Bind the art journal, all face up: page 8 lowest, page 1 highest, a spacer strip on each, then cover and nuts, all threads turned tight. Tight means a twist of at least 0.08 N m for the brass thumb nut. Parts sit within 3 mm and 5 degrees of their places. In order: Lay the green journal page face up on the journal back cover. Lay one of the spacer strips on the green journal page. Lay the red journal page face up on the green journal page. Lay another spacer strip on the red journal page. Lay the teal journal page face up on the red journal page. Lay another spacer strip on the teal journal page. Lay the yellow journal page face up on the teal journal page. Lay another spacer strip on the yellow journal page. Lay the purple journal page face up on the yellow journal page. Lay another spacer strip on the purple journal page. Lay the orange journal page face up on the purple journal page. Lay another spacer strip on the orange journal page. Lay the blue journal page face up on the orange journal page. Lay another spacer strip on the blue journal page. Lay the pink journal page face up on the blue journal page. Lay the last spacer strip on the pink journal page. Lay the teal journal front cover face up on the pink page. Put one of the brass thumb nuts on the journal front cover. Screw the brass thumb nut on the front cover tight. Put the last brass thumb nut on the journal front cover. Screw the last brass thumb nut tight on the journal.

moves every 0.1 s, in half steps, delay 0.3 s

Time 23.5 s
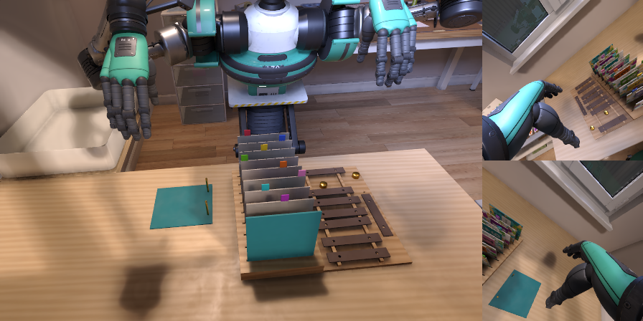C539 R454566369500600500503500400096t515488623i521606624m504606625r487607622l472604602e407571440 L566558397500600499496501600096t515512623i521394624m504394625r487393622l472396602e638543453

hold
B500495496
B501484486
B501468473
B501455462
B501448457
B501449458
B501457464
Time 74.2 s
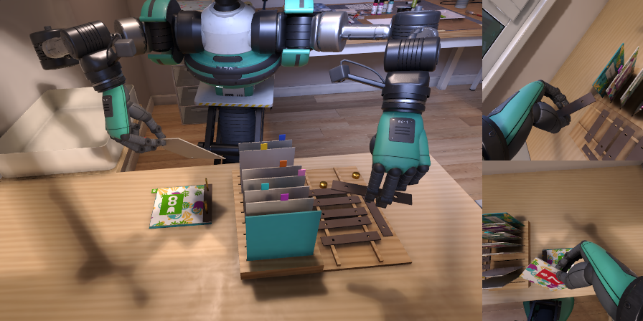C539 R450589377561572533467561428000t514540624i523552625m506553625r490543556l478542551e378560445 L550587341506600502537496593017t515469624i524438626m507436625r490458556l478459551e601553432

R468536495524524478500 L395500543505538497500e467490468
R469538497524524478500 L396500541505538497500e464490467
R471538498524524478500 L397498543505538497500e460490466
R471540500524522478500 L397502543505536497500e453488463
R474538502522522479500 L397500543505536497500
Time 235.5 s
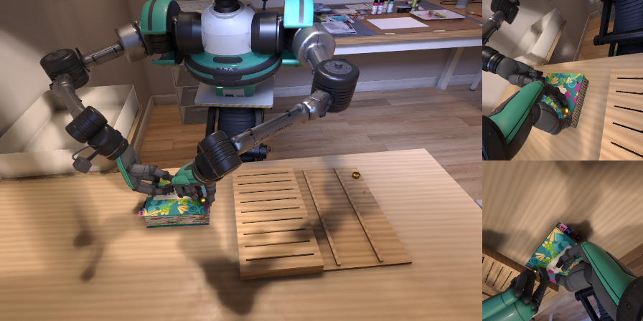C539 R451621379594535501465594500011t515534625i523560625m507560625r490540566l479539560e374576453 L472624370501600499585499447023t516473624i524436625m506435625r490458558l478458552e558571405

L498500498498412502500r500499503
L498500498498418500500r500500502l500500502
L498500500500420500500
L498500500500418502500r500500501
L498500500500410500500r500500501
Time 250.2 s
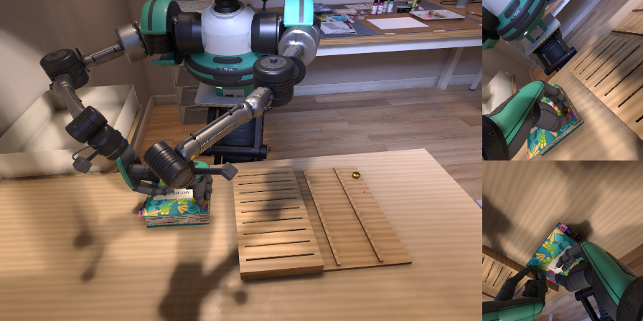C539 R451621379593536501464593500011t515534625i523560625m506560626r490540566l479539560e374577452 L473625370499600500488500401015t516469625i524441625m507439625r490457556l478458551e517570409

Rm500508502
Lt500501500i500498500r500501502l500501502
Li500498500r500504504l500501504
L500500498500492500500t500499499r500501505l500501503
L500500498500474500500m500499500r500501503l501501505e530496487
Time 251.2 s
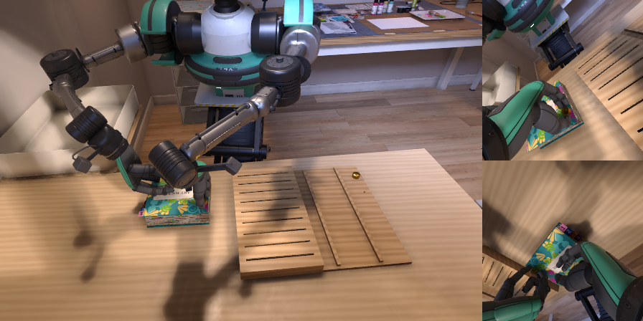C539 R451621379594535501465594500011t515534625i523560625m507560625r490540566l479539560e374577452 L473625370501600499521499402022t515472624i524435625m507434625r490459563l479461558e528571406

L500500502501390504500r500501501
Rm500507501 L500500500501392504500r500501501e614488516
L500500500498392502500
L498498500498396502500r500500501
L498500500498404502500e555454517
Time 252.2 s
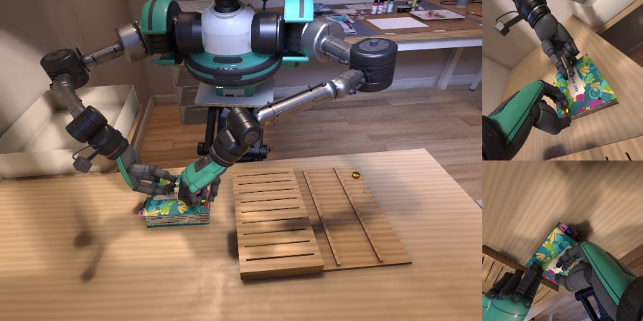C539 R451621379593535501465593500011t515534625i523560625m506560625r490540566l479539560e374577452 L473624369500600499595500532022t515472624i524435625m507434625r490460566l478461559e572559409

L498500498498400500500
L497500497498394500500
L497500497498392500500
L500502498498390498500e410504482
L500500498500390498500
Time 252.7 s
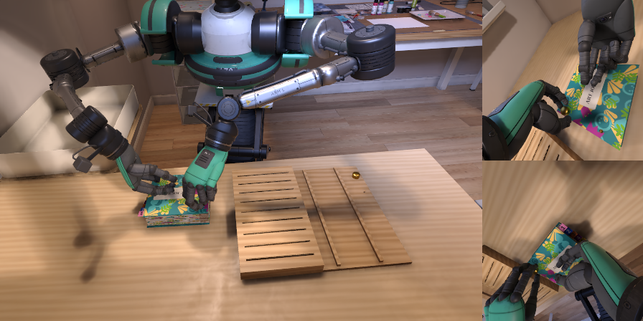C539 R451621379593535501465593500011t515534625i523560625m507560625r490540566l479539560e374577452 L472624370500600499545501589022t515472624i524435625m507434625r490460566l478461559e564556407

L500500498500392498500e400514493
Rm500506501 L500502498500392500500
L500502500500390500500e407528504
L500504500502394500500e412520509
L500502500502414498500e425498512
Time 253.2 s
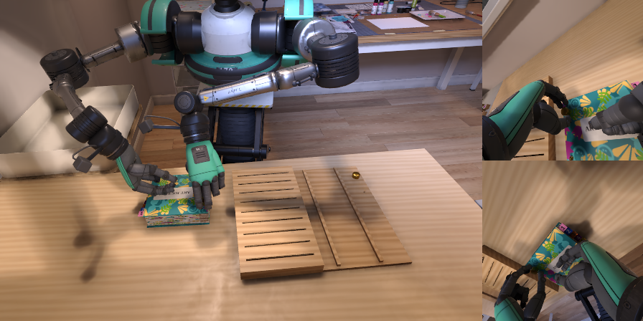C539 R451621379594535501465594500011t515534625i523560625m507560625r490540566l479539560e374576452 L472624370499600498454501589022t515472624i524435625m507434625r490460566l478461559e542559404

L500500500500440498500
L500498500500468500500
hold
Rm500507502
hold
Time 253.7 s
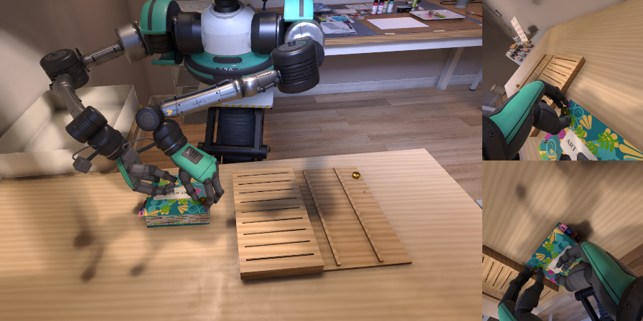C539 R451621379594535501465594500011t515534625i523560625m506559625r490540566l479539560e374577452 L472624370500600499406501535022t515472624i524435625m507434625r490460566l478461559e526562406

hold
Lt500499500i500503500m500503500
Lt500496500i500505500m500505500
Lm500505500
Rm501506501 Li500505500m500505500
Lt500502500i500505500m499500500
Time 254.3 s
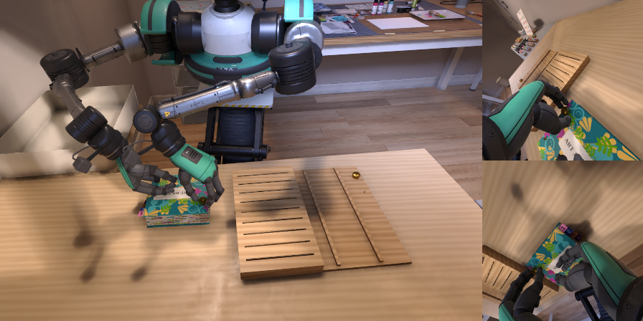C539 R451621379594535501465594500011t515534625i523560625m506560626r490540566l479539560e374577452 L472624370500600499406500533017t515470624i524438625m507438625r490460566l478461559e526562406

Lt501500500i499501500m500501499
Lt501495499i499502499m500503498r500500499
Rm500506500 Lt501492498i499503498m500505498r500500497l501500497
Lt500494499m500504499
Lt500494499m500504499r500500497
L498500500500502500500r500500497l501500498
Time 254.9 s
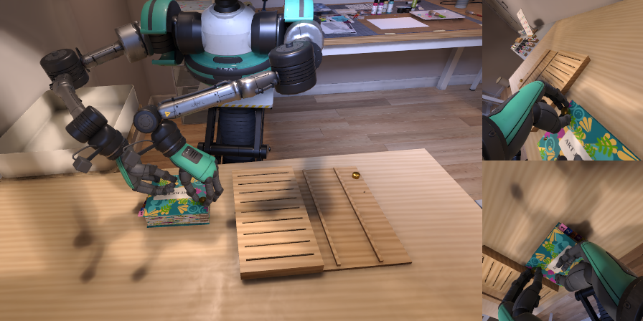C539 R451621379593535501465593500011t515534625i523560625m506560625r490540566l479539560e374577452 L472624370500600499406500533014t515469624i524440625m507439625r490460565l478461558e526562406

Rm500508502 L498500500500518500500t500494498l500500498e510486498
L500502500500540500500i499504499r500500497l500500498
L500502498502570500500t500493498i499505499m499505498r500500497l500500498
Rm501508502 L500500498502592500500t500494499i499504499l500499498e564470492
L500500500502604500500r500499498l500499498
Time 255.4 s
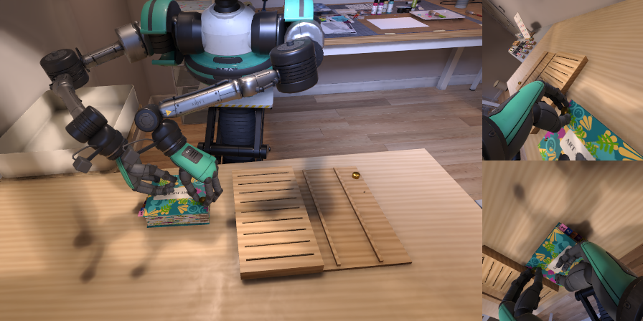C539 R451621379593535501465593500011t515534625i523560625m506559625r490540566l479539560e374577452 L472624370500600499413500550013t516468624i524440625m507439625r490460560l479460554e529560405

Rm501508502 L500500502500608500500t500492498r500499498e588470500
L500500500502608500500t500491497i499504498m500505498l500499499
L500500500502608500500t499491497i499505498r500499499l500499499e592484509
L500502500502606500500
L500500500502608500500r499499499e583494517
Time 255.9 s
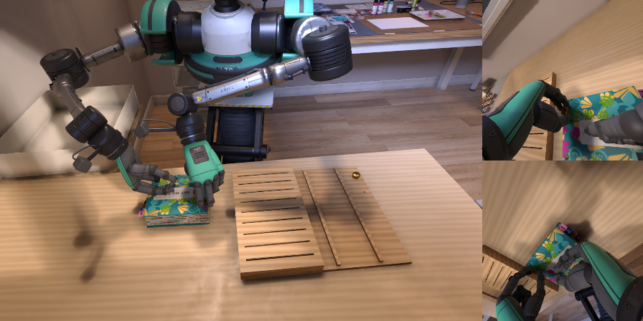C539 R451621379594535501465594500011t515534625i523560625m507560625r490540566l479539560e374576452 L472624370500600500487501599012t516467624i524440625m506440625r490459557l478459552e548553405

L500500500502608502500
L500500500502606502500e555496517
L502500498502594502500
L500500498500582502500
L500500498502574502500
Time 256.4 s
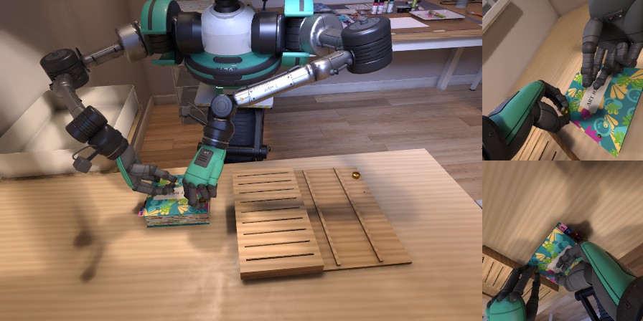C539 R451621379593536501464593500011t515534625i523560625m507560625r490540566l479539560e374576452 L472624370501600499573500569012t516467624i524441625m506439625r490458556l478458551e568552409

Rm500507502 L500500498502576502500e505558495
L497500497500580502500e496586493
L500500498500586500500e478590491
Rm500506501 L500500498500596500500
L500500498502604500500t499490497i499503499r500499499
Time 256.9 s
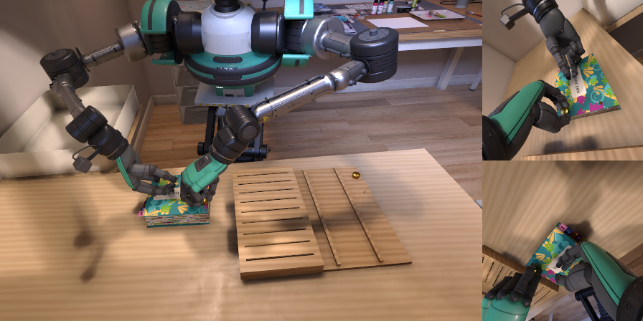C539 R451621379593536501464593500012t515534625i523560625m506561626r490540566l479539560e374576452 L473624370500600499599500515013t516468624i524441625m506440625r490458556l478458551e570562408

Rm500505500 L500500498500608500500
L500500498500610500500e386504484
L498500498500610498500
L498500498500610498500e363480501
L498500498499608496500
